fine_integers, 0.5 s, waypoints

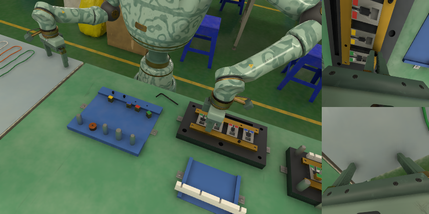R 359 -310 14, 0 0 -100, 0 -100 0, 110. L 279 432 63, 0 -1 -100, 96 29 0, 8. Base. Camera 794 529 644, -59 -35 -73, -60 80 11
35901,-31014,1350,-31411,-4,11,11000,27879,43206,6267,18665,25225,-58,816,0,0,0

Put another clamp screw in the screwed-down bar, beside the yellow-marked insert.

35887,-31042,1376,-31410,-3,7,11000,27933,43156,5673,18692,25259,72,14,8,-14,-5
